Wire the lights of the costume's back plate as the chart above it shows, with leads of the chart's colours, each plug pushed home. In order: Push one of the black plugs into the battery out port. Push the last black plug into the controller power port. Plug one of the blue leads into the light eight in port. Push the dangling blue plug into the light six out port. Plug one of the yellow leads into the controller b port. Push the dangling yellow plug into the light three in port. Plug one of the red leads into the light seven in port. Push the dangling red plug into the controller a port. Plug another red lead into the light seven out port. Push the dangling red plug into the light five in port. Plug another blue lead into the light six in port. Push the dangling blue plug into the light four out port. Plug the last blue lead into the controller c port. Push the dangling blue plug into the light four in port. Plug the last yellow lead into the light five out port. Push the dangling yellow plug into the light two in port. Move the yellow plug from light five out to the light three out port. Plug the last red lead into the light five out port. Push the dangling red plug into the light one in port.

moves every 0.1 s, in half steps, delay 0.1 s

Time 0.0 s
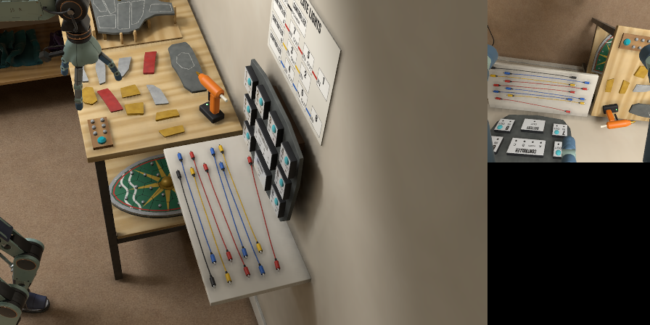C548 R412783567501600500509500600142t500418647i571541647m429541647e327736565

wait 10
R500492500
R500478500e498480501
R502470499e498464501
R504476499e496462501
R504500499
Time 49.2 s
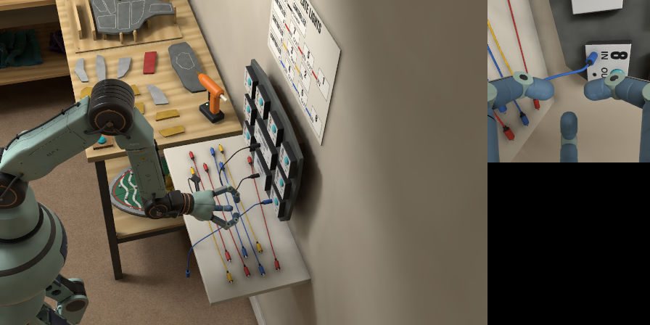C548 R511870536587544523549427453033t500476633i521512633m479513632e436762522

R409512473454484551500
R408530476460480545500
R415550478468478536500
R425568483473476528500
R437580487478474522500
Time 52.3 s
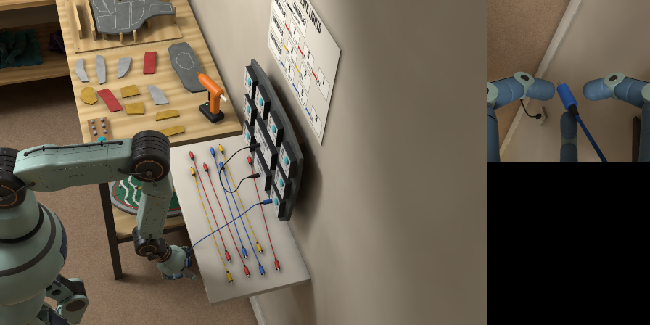C548 R479944528547587513584451524029t500478633i520511633m480512632e456803523

Rt500504500i496498500m504497500
Ri496498500m504497500
Rt500503500i496498500
Rt500504500i496498500m504498500
Rt500504500i496498500m504498500
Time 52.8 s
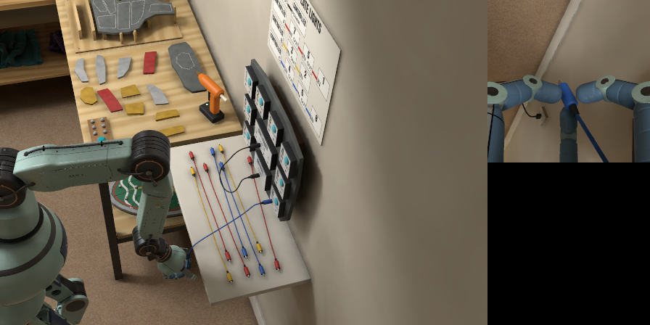C548 R479944528547587513584451524016t500484633i514508633m486508632e456803523

Rt500504500i496498500m504498500
Rt500504500i499500500m500500501
Rt500502498i496498497m504498497
Rt500508493i487492489m513493490
Rt500514488i480488481m520488481
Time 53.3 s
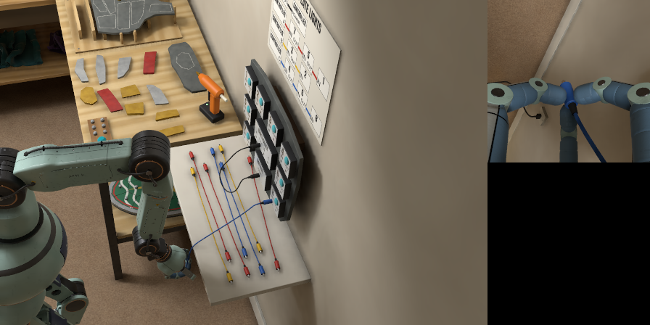C548 R479944528547587513584451524010t500488633i512507633m488507633e456803523

Rt500515487i478488480m521488480
Rt500515488i479489481m521489482
hold
hold
hold
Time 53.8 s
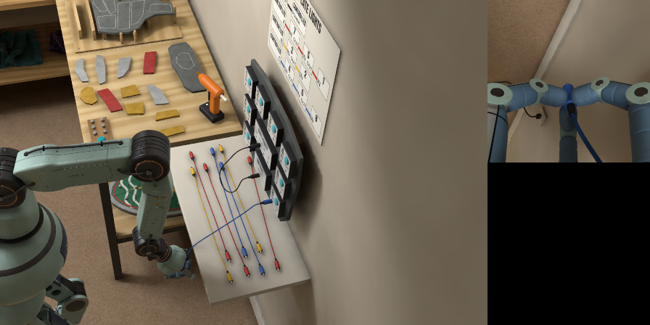C548 R479944528547587513584451524007t500489632i511506631m489506631e456803523

hold
hold
hold
hold
hold
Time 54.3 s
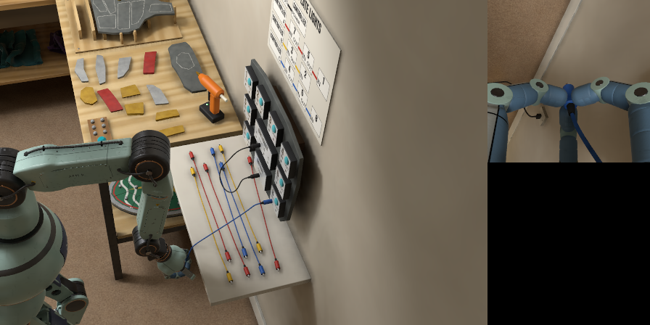C548 R479944528547587513584451524007t500489632i511505631m489506631e456803523

hold
R491478497
R482452496
R481424494
R485406494
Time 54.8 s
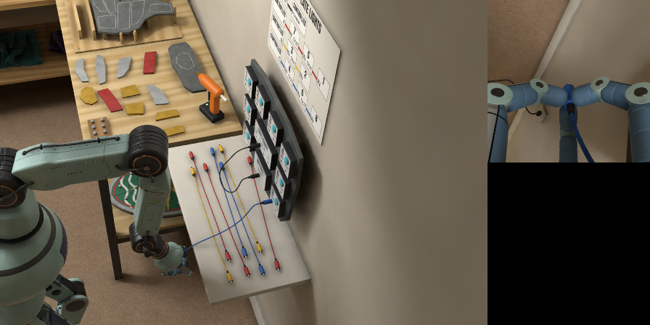C548 R476937527547587512584451524007t500490632i511505631m489506631e455798522

R491398497499498498500
R497394499495492497500
R502396499485472494500
R504406499474454492500
R511412496467444490500i479490482
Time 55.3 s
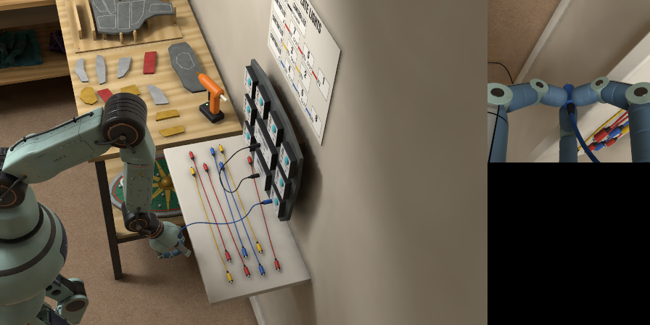C548 R475909527548587513578451539007t500489632i511505631m489506631e443771521

R516420497465440488500
R520426496465442484500
R523428494465444482500
R527428493464444480500
R532428494463444478500
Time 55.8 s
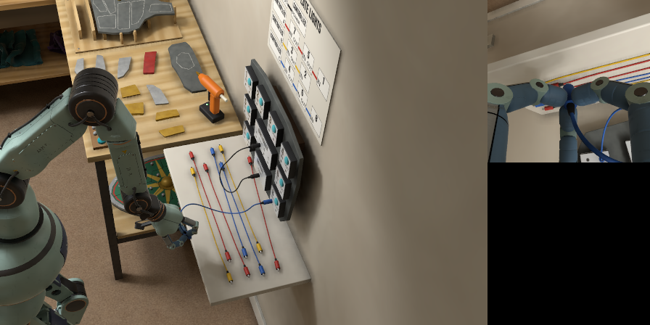C548 R480887525554583512535465587007t500489632i511505631m489506631e427752520

R531430492461446477500
R532430489458448476500
R530432488460450473500
R532428487459450471500
R530430488458454469500
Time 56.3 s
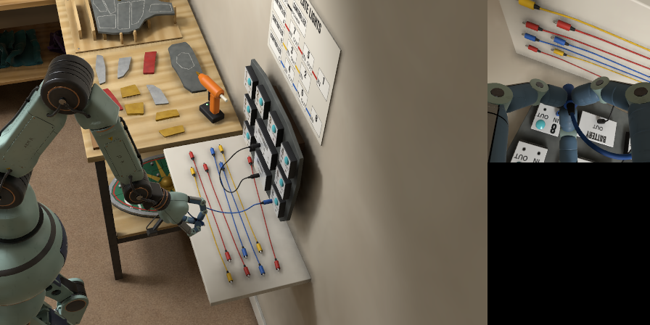C548 R488867523567573512483499598007t500489632i511505632m489506631e415742519

R532434487457456466500
R537438490456458464500
R542442493456460462500
R550452498455462460500t500515487i478490481m521490481
R560464503457462457500
